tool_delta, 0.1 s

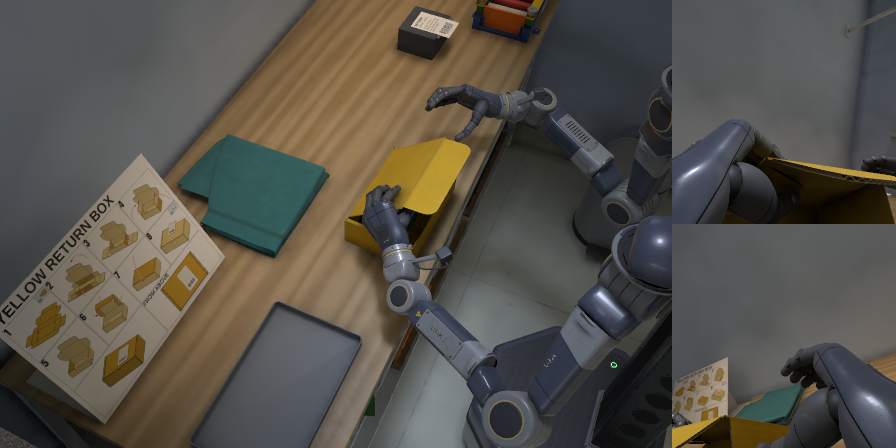R 235 1046 1096, -76 22 -62, -63 -49 60, 78, tips 16 -2 124, 21 91 126, 4 91 125, -12 92 122, -28 93 108. L 114 1059 896, 24 23 94, 66 68 -33, 7, tips 14 -29 124, 20 -49 125, 4 -51 123, -12 -58 121, -28 -55 110. Base. Camera 2008, -1 79 61, 100 1 0

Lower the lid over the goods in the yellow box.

R518517490510484504497t499504501i500500500m500500500r500501500l500500500 L496501501500499499493t499482494i500511495m501508495r500500500l502505499 B500500500
